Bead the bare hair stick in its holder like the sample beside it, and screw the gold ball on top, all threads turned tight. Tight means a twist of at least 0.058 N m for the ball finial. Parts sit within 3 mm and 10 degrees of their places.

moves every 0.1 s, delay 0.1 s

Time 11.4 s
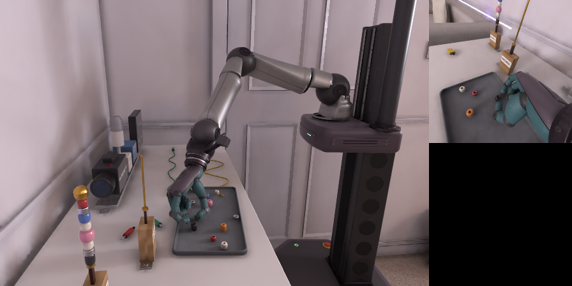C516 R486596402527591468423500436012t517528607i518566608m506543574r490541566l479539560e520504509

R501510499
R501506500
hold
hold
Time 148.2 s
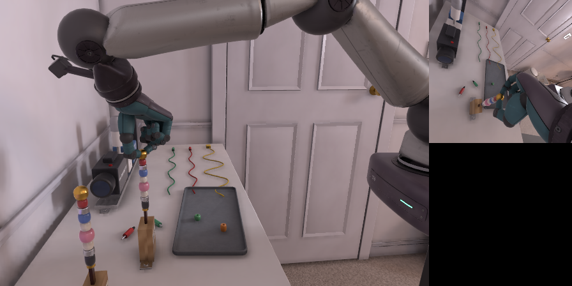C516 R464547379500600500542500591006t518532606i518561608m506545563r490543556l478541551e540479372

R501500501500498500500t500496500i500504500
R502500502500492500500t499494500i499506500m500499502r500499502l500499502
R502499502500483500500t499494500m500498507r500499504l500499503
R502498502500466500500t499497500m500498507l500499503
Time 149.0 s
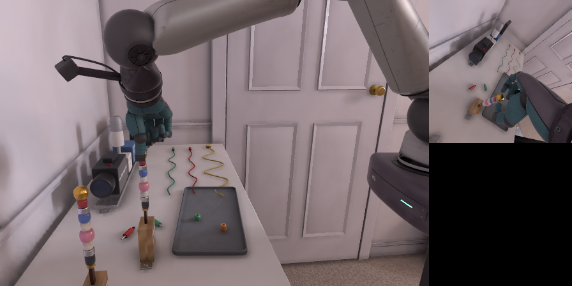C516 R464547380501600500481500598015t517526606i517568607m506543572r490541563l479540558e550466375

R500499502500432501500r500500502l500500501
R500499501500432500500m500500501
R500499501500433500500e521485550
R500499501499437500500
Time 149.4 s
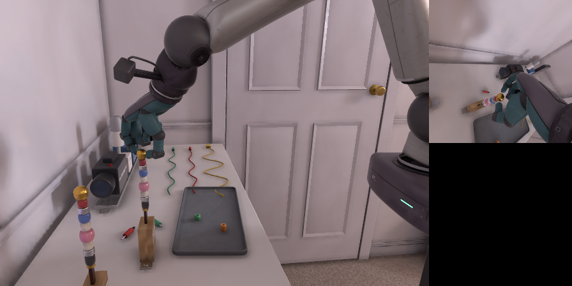C516 R464547380501600500416501554015t517526606i517568607m506544574r490541566l479540559e563454386

R499499502499442501500
R498499502499445501500
R498499501499445501500e488533589
R498498501499443501500
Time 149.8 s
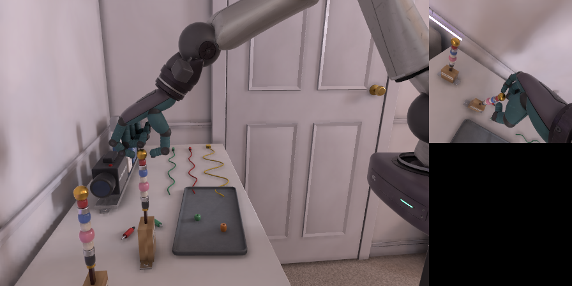C516 R464548380501600502401502486015t517526606i517568607m506544574r490541566l479540559e566454407

R498496502498440501500
R499495502498436500500
R499496501498434500500
R500498501498433499500
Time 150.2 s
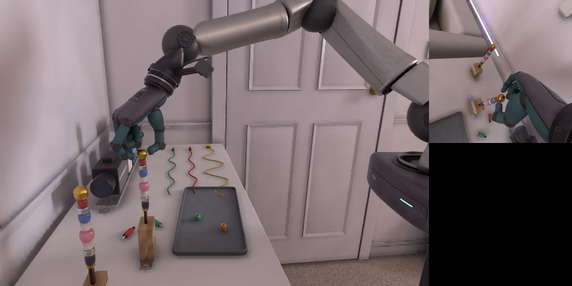C516 R463547380500600502443502418015t517526606i517568607m506544574r490541566l479540559e556480439

R501499500498432499500
R502500500499437498500t501505500i501495500
R502500499499457498500
hold
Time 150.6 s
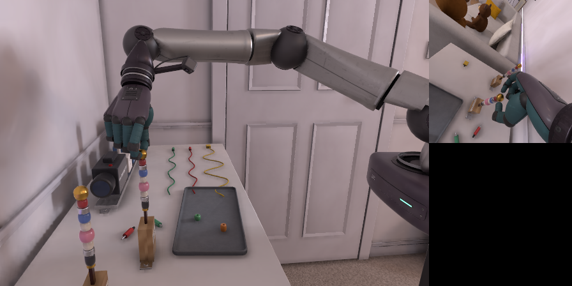C516 R463547380499600501507501400011t517528606i518566607m506544574r490541566l479540559e543495436

R502500501i500495500
hold
Rt500501500
R501500500500502500500t500501499i500498499e500504502
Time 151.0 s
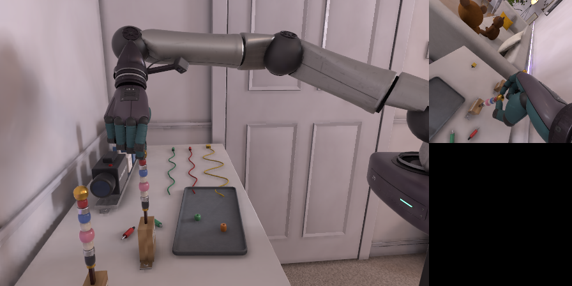C516 R463547380500600500517500401007t518531606i518561608m506544574r490541566l479540559e539498431

R501500500500508500500t501508496i502493496m500500497r500500498l500500498
R501500501500518500500t501513494i502488493r500500497
R500499502500535500500t501512495m500500497l501500497
R501499502500550501500t501511496i502489495m500500497r500500497
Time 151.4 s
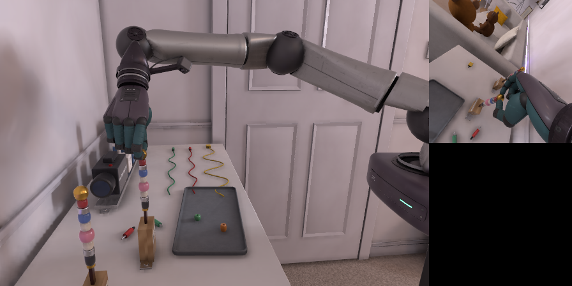C516 R463547379500600501504501400006t518532606i518561607m507544572r490541564l478540558e541498434

R501500502500561501500t501511495i502488494m500500497r500500497l501501498
R502500502499566501500m500500497l501501498e546438500
R502501501499567501500t501510495i502489495m500500497r500500497l500500498
R502502501499565501500t501509496i502490496m500500497l500500498
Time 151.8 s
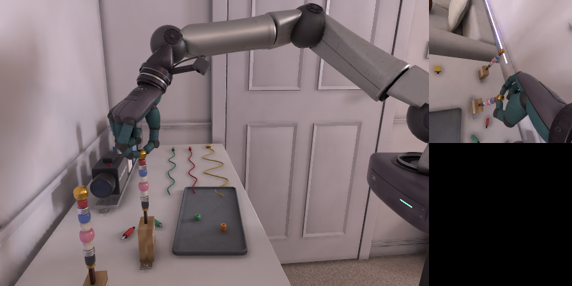C516 R463547380501600501438501421005t517532606i518561608m507544568r490541561l479540555e554482440

R502502501500562501500t501508496i502491496m500500497r500501497l500500498
R502502502500559501500m500500497l500501498
R502501502500558501500t501507497r500501498l500501498e514461409
R503501502500557501500m500501498r499501498
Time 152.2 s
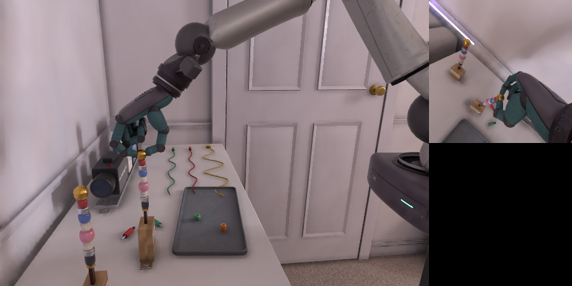C516 R463547380501600500401501483005t517532606i519561608m507544564r490541558l479541552e564459417

R503500502501558501500t501508497l500501499
R503500501501561501500
R502500500501565501500e481512448
R502500500501568500500
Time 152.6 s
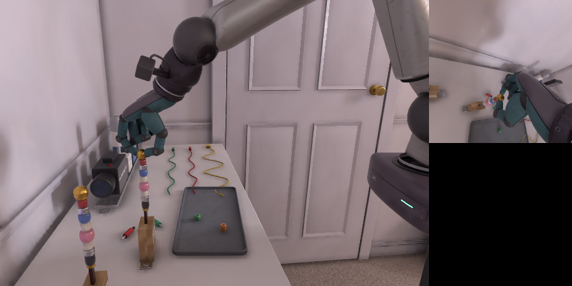C516 R464547380500600499414501550006t517532606i519561608m507545563r490542556l478542551e566453391

R502500500501568500500
R503500499501568500500
R503500498501568500500t502507497i501492496r500501500
R503500498501568499500t502506497
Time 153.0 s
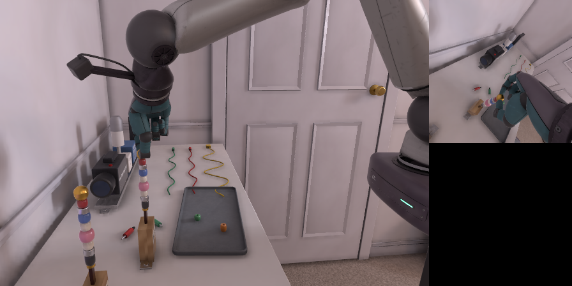C516 R464547380499600499477501597006t517532606i519561608m507545563r490542556l478542551e555461378

R502500498501561499500
R502500498500541499500i501493496
R502500498500520499500
hold
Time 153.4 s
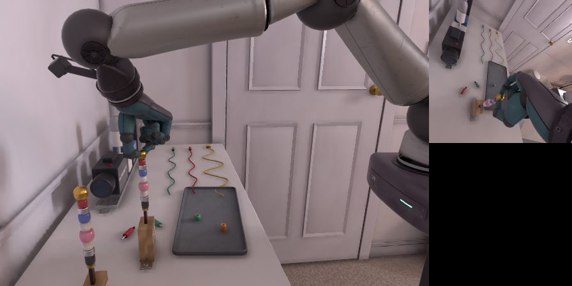C516 R464547380499600500540500592006t518532606i518561608m507545563r490543556l478542551e541478372

R502500500t500505498i501494497
Rt500503498i501495497
Rt500502499i500496498
Ri500497498m500500501r500500501l501499501
Rt500501500i500498500l500500501
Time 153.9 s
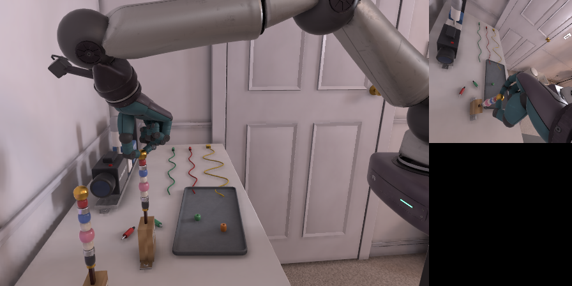C516 R464547379500600500542500591006t519532606i518561608m507545563r490543556l478542551e540479371

Rt500499500i501500500m500500499r500500499l500501500
R501500501500499500500t500497501i500503500m500500499r500500499l500501499
Rt500495501i500505500
R502500501500494500500t499493502i499507500m500499504r500498502l501498502
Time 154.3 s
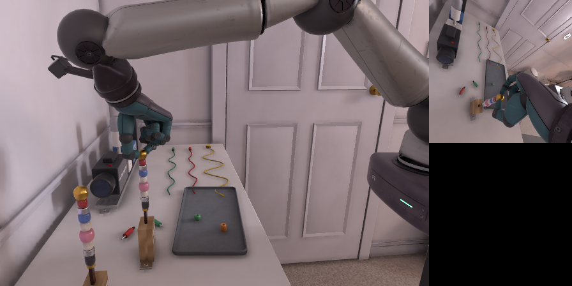C516 R464547379500600500542500591009t518530607i518563608m507545563r490542556l478542551e540479371

R502499501500487500500t499496500i499504500m500498507r500498506l500499503e508488504
R502498501500471500500t499499499m500499509l500499504
R501498502500455500500l501497504
R501498503500442500500m500501504r500500502l501498504
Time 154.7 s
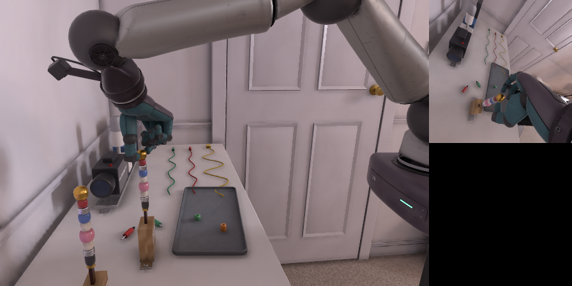C516 R464547380500600500522500598015t518525607i517568608m507543571r490540561l478541555e543475372

R501499503500436500500m500500503r500500502
R501499503500434500500r500500502l500500503
R500499502500433500500r500500502e537466536
R500499501499433501500r500500502
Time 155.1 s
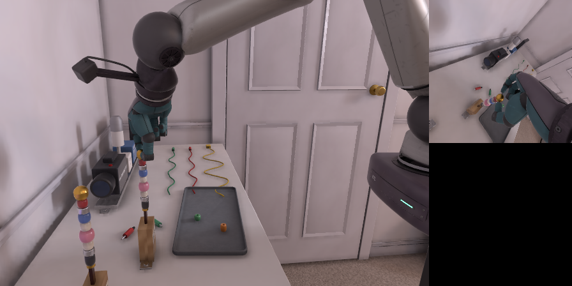C516 R464547380501600500449500586015t517526606i517568608m507543574r490540564l479539559e557460378

R500499501499434501500r500500502
R500499501499437501500
R499499501500441501500
R498499501499444501500e497513574
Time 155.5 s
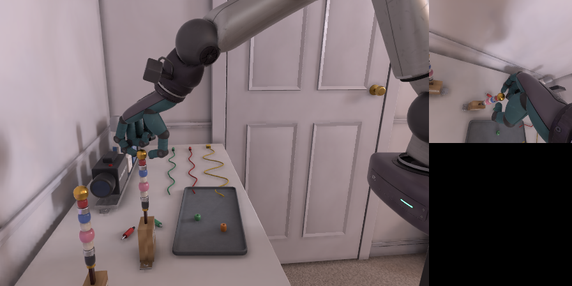C516 R464548380501600501403501525015t517526606i517568608m507543574r490540566l478539560e566453393

R498499501499445500500
R498498502499445500500
R498496502498442501500
R499496502498438501500e472574580
